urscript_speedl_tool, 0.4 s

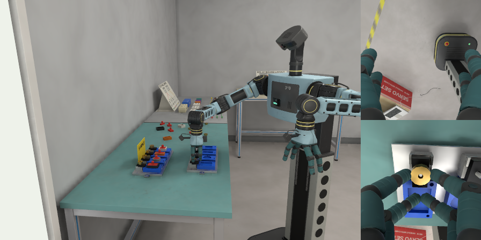R 71 561 1363, 0 100 0, 10 0 100, 22, tips 19 -19 131, 19 19 131, -19 7 127, -19 -8 127. L 434 422 955, 0 100 0, -37 0 93, 112, tips 19 66 131, 19 -66 131, -19 -66 131, -19 66 131. Base. Camera 621, -1 25 97, 100 3 0

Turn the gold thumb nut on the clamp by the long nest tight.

speedl(in_tool([0.000, 0.000, 0.001, 0.00, 0.00, 0.04]), a=5) # right
rq_move(240) # right
set_thumb([0.000, 0.000, 0.000]) # right
set_index([0.003, -0.002, -0.002]) # right
set_middle([0.000, 0.000, 0.000]) # right
set_ring([0.000, 0.000, 0.000]) # right
speedl(in_tool([0.000, 0.000, 0.000, 0.00, 0.00, 0.00]), a=5) # left
rq_move(0) # left
set_thumb([0.000, 0.000, 0.000]) # left
set_index([0.000, 0.000, 0.000]) # left
set_middle([0.000, 0.000, 0.000]) # left
set_ring([0.000, 0.000, 0.000]) # left
set_base([0.000, 0.000, 0.000])
